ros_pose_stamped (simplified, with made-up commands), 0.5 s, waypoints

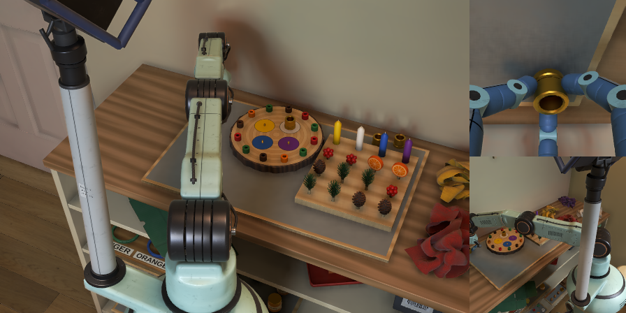R 683 351 38, 24 13 -96, 35 91 21, 26, tips 0 -19 146, 20 11 146, -18 11 146. Base. Camera -690 -456 1258, 64 35 -68, 45 -89 -4
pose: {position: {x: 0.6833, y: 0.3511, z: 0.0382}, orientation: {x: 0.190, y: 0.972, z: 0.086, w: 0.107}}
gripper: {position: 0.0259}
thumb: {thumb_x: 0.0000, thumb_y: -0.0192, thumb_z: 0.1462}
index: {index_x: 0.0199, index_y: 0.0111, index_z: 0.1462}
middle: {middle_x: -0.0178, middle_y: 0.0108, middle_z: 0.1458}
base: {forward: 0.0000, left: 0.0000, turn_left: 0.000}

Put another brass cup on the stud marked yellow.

pose: {position: {x: 0.6760, y: 0.3274, z: 0.0647}, orientation: {x: 0.094, y: 0.989, z: 0.073, w: 0.093}}
gripper: {position: 0.0109}
thumb: {thumb_x: 0.0000, thumb_y: -0.0077, thumb_z: 0.1410}
index: {index_x: 0.0047, index_y: 0.0029, index_z: 0.1390}
middle: {middle_x: -0.0034, middle_y: 0.0024, middle_z: 0.1388}
